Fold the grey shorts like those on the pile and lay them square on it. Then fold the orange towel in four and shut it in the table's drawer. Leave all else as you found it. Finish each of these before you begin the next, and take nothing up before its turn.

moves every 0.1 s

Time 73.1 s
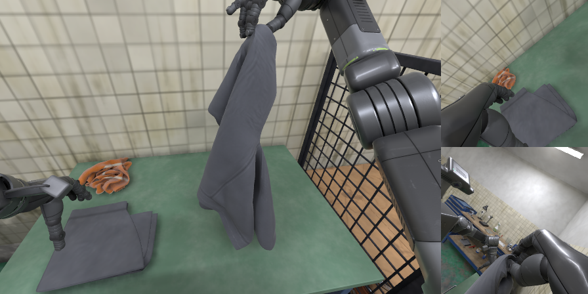C535 R514507348446576465436436458000t523547621i520562625m506543623r488549622l473588610e564530317 L421589313501600500515500401096t515512623i521395624m504394625r488394622l472396602e365571244 E491534

L513508504502500490500t500488501i500511501m500512500r500512500l500509505
L517510505502500487500t500488500i500512500m500512500r500512500l501509504
L519512506503499485500t500496501i500501500m500501500r500505500l501504502
L520512506503499484500t500482501i500509501m500505500r500505500l500504502
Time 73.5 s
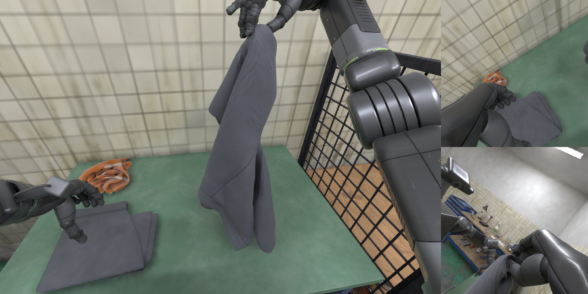C535 R514507348446576465436436458000t523547621i520562625m506543623r488549622l473588610e564530317 L428594316518598503515500401076t515499624i521408625m504407625r488408622l472406607e365574242 E491534

L520513506503500484500t500497500i500503500l500501500
L520512506503500485500t500486499i500508500r500502500l500502501
L521513506503499485500t501476496i500512499m500508499
L521513506503499484500t500505499i500498499m500501500
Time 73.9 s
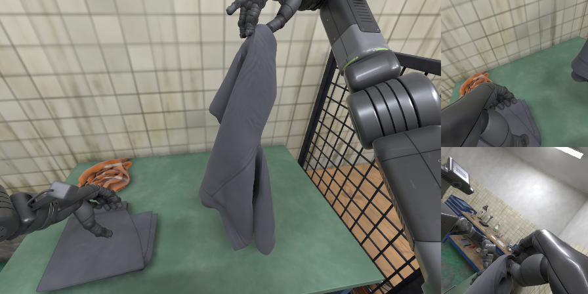C535 R514507348446576465436436458000t523547621i520562625m506543623r488549622l473588610e564530317 L436599319539592507516501401054t515483625i521416626m504412625r488410622l472408608e366578239 E491534

L521513506503500484500i500495500m500499500
L520513506503500484500i500492500
L520513506503499485500
L520513506503499485500
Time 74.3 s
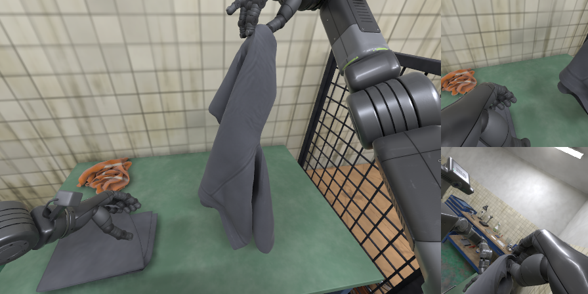C535 R514507348446576465436436458000t523547621i520562625m506543623r488549622l473588610e564530317 L445604322558580510516501401069t515495624i521411626m504411625r488410622l472408608e368585237 E491534

L520513506503500485500
L520514506503500484500
L521514506503499484500
L521514507503499485500
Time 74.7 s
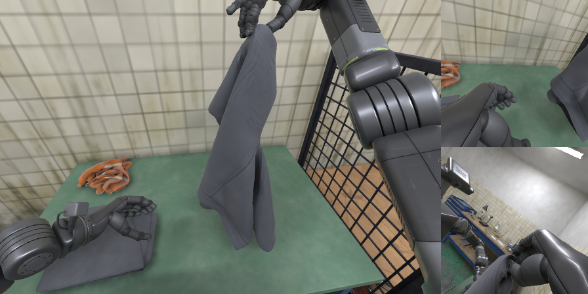C535 R514507348446576465436436458000t523547621i520562625m506543623r488549622l473588610e564530317 L454610325575565513517501401069t515495624i521411625m504411625r488410622l472408608e371593235 E491534

L521514507503499485500
L521514506503499485500
L521514506503499485500
L521514506503500485500
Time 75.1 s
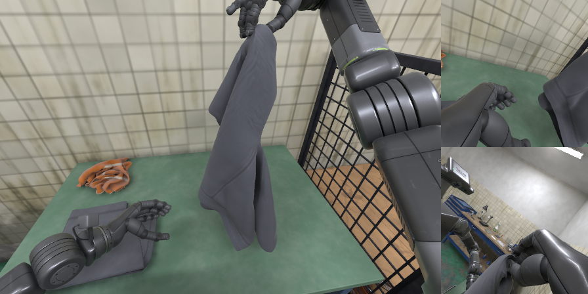C535 R514507348446576465436436458000t523547621i520562625m506543623r488549622l473588610e564530317 L463615328587547517518501402069t515495624i521411625m504411625r488410622l472408608e378604234 E491534

L521514507503500485500
L520514506503499485500
L517511505503499488500
L512508503502500491500
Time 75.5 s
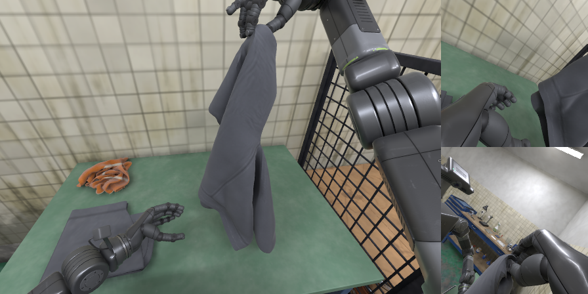C535 R514507348446576465436436458000t523547621i520562625m506543623r488549622l473588610e563530317 L471620331594528518519501402069t515495624i521411625m504411625r488410622l472408608e385613235 E491534

L506502501
hold
hold
hold
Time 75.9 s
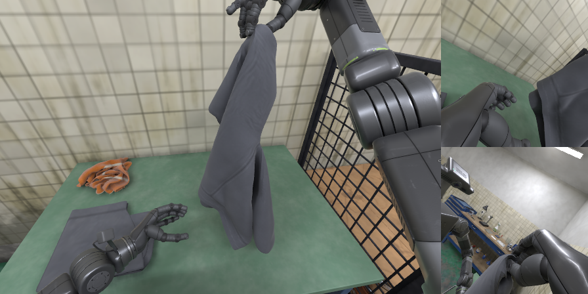C535 R514507348446576465436436458000t523547621i520562625m506543623r488549622l473588610e563530317 L473621331595524518519501402069t515495624i521411625m504411625r488410622l472408608e385613235 E491534

hold
hold
hold
L501498499
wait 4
R501498498
R501493498e501491498 L500494499e501496499
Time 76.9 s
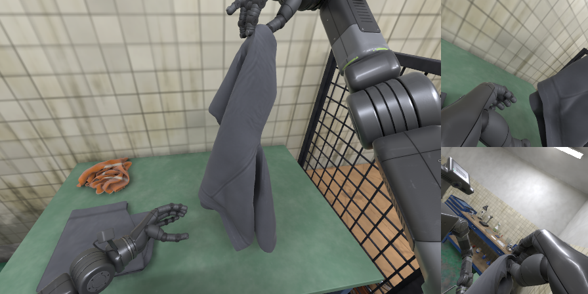C535 R514507348446576465436436458000t523547621i520562625m506543623r488549622l473588610e563530317 L473621331595524518519501402069t515495624i521411625m504411625r488410622l472408608e386613235 E491534

R501485497e501481497 L500486499e503490497
R501476497e498472496 L500477498e505485496
R500474498e495468495 L501475498e506484496
R500476499e495470496 L501477499e507485497
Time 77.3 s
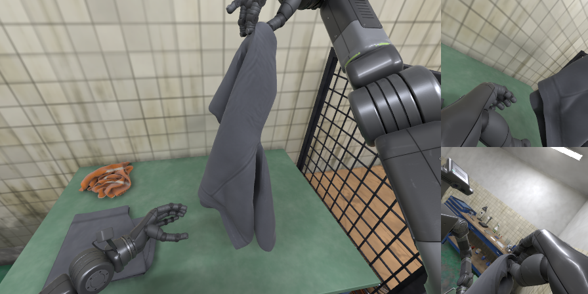C535 R514506349446576465436436458000t523547621i520562625m506543623r488549622l473588610e563527317 L472620332595524518519501402069t515495624i521411625m504411625r488410622l472408608e387615235 E491534

R500482499e501479499 L501482499e506485497
R501490499e504490501 L500490500e505490497
hold
hold
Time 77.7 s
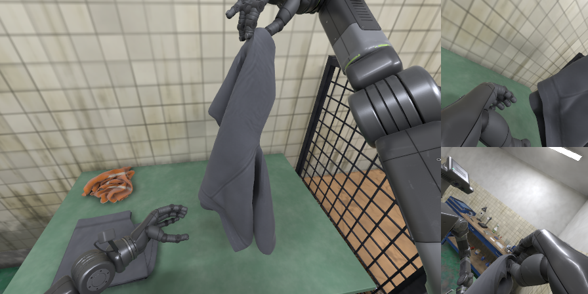C535 R514507349446577465436436458000t523547621i520562625m506543623r488549622l473588610e564528317 L473621333595524518519501402069t515495624i521411625m504411625r488410622l472408608e389617234 E491534

hold
hold
hold
hold
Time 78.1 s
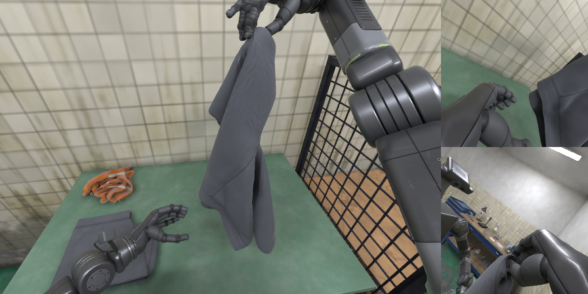C535 R514507349446576465436436458000t523547621i520562625m506543623r488549622l473588610e564528317 L473621333595524518519501402069t515495624i521411625m504411625r488410622l472408608e389617234 E491534

L502500499498501498500
L505502499496502496500
L508505498494503495500
L511507498493505493500
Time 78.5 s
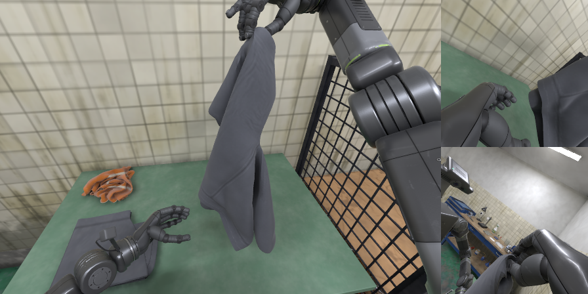C535 R514507349446576465436436458000t523547621i520562625m506543623r488549622l473588610e564528317 L474622332597521515516496401069t515495624i521411625m504411625r488410622l472408608e388616236 E491534

L512508498492505492500
L511508498491505492500
L512508497491505492500
L512508498491506492500
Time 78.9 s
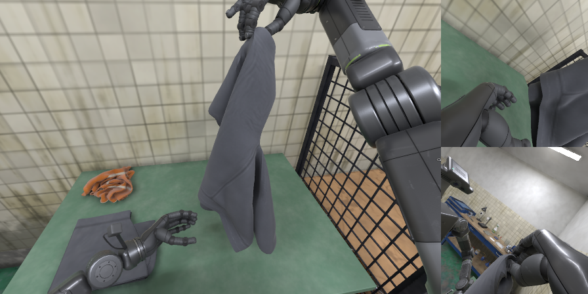C535 R514507349446576465436436458000t523547621i520562625m506543623r488549622l473588610e564528317 L479626332599511506508482402069t515495624i521411625m504411625r488410622l472408608e387613242 E491534

L512508498491506492500
L512507498491505492500
L512508497491505492500
L513508497491506491500
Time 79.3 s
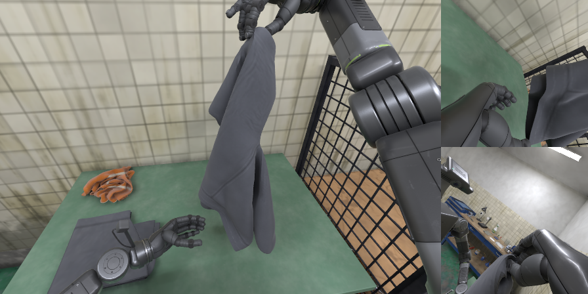C535 R514507349446576465436436458000t523547621i520562625m506543623r488549622l473588610e564528317 L484628331600501498499471404069t515495624i521411625m504411625r488410622l472408608e393618243 E491534

L512508498491506492500
L512508498491505492500
L512508497491505492500
L512509497491505492500
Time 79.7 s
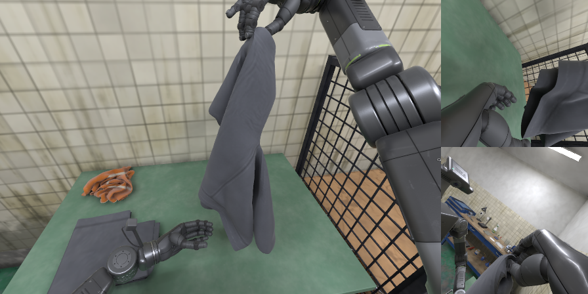C535 R514507349446576465436436458000t523547621i520562625m506543623r488549622l473588610e564528317 L489632330599487490486459410069t515495624i521411625m504411625r488410622l472408608e400623244 E491534

L513509497491506492500
L512508497492505492500
L512508498492505492500
L511508498492505493500
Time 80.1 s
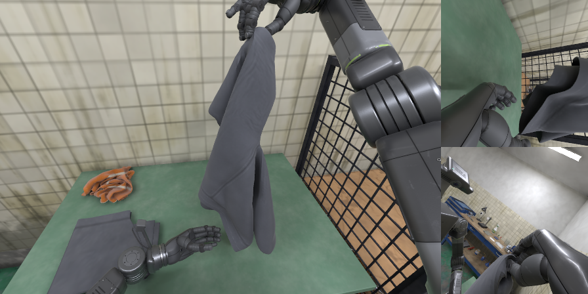C535 R514507349446576465436436458000t523547621i520562625m506543623r488549622l473588610e564528317 L493635329596475486475451416069t515495624i521411625m504411625r488410622l472408608e407627245 E491534

L510506498493504494500
L507503498495503496500
L503501498497502498500
hold
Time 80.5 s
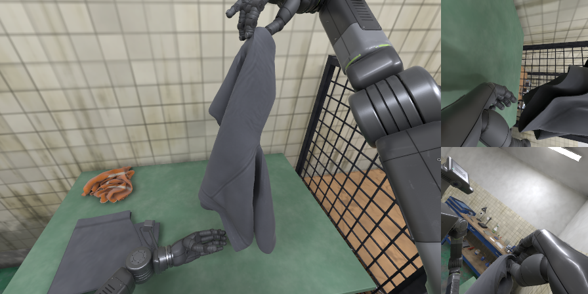C535 R514507349446576465436436458000t523547621i520562625m506543623r488549622l473588610e564528317 L497637328593466483466446423069t515495624i521411625m504411625r488410622l472408608e410628247 E491534

hold
L500499499
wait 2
L502499499t500502500i500498500m500498500r500499500l500499500
L505500500t500508500i500493500m500493500r500493500l500494498
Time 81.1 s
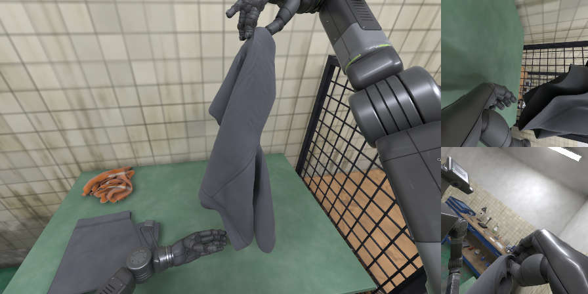C535 R514507349446576465436435458000t523547621i520562625m506543623r488549622l473588610e564528317 L497637328593466483466446423070t515496624i521411626m504410625r488410622l472408608e410628247 E491534

L509500501t500511500i500490500m500489500r500490500l500492496
L512499502i500491500r500491500l500492496
L514498502
L514498501
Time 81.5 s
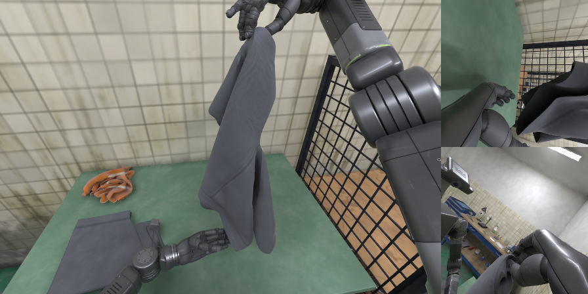C535 R514507349446576465436436458000t523547621i520562625m506543623r488549622l473588610e564528317 L502637329593466483466446423091t515506624i521400626m504400625r488400622l472400604e413629249 E491534

L513497500501500500500
L513495498e503499505
L512493496
L511493494
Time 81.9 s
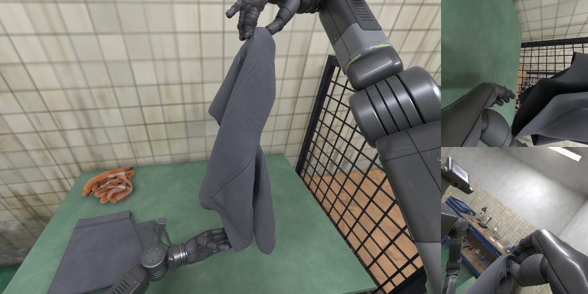C535 R514507349446576465436435458000t523547621i520562625m506543623r488549622l473588610e564528317 L507636329593466483466446423092t515507624i521400626m504400625r488400622l472400604e415629251 E491534

R499499498 L511493494
L512493494
L509494496
L506495496
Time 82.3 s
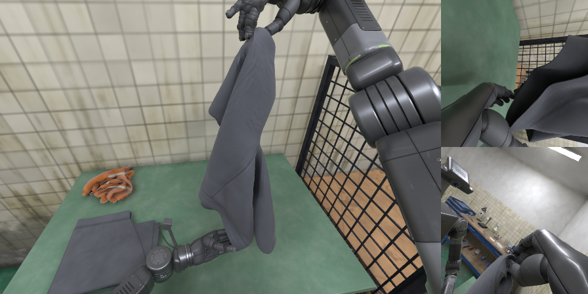C535 R514507349446576465436435458000t523547621i520562625m506543623r488549622l473588610e564528317 L511634328593466483466446423092t515507624i521400626m504400625r488400622l472400604e416629251 E491534

hold
hold
L500499499
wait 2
Lt500493500i500505500m500505500r500505500l500499500
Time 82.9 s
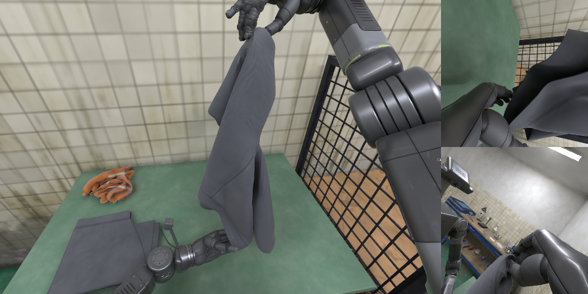C535 R514507349446576465436435458000t523547621i520562625m506543623r488549622l473588610e564528317 L512633327593466483466446423092t515506624i521400626m504400625r488400622l472400604e416629251 E491534

hold
Lm500505500
Lt500494500i500503499m500505500r500505500l500502501
Lt500493500i500504500m500505500r500505500l500503502
Lt500493500i500505500m500505500r500505500
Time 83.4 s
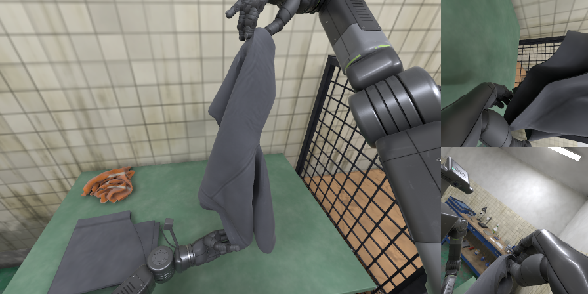C535 R514507349446576465436435458000t523547621i520562625m506543623r488549622l473588610e564528317 L512633327593466483466446423074t515497624i521407625m504407625r488407622l472400605e416629251 E491534

Lt500494500i500506500m500505500r500505500l500503501
Lt500495500m500505500r500505500l500505502
Lt500495500i500505500m500505500r500505500l500505502
Lt500495500i500505500m500505500r500505500l500506502
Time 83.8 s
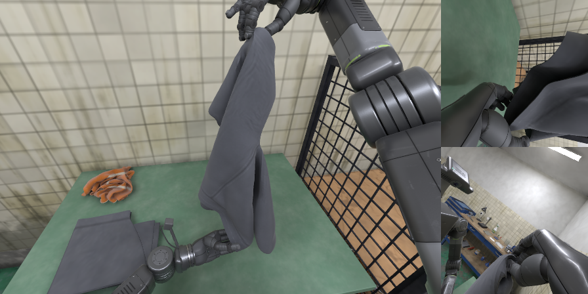C535 R514507349446576465436435458000t523547621i520562625m506543623r488549622l473588610e564528317 L512633327593466483466446423062t515490624i521413625m504413625r488413622l473409608e416629251 E491534

Lt500496500i500506500m500505500r500505500l499505501
Lt500496500i500505500m500505500r500505500l499503500
Lt500497500i500505500m500505500r500505500l499500499
Lt500497500i500505500m500505500r500505500l499498499
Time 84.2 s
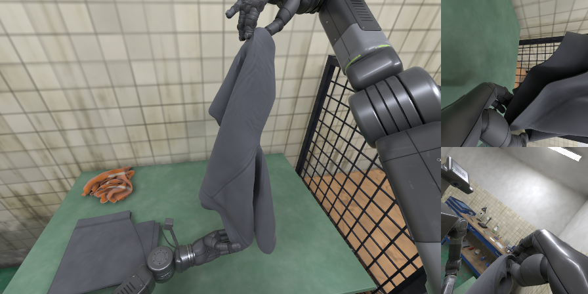C535 R514507349446576465436435458000t523547621i520562625m506543623r488549622l473588610e564528317 L512633327593466483466446423051t515485624i521419625m504419625r488419622l473417611e416629251 E491534

Lt500497500i500505500m500505500r500505500l499497498
Lt500497500i500505500m500505500r500505500l499497498
Lt500496500i500505500m500505500r500505500l499492498
Li500505500m500505500r500505500
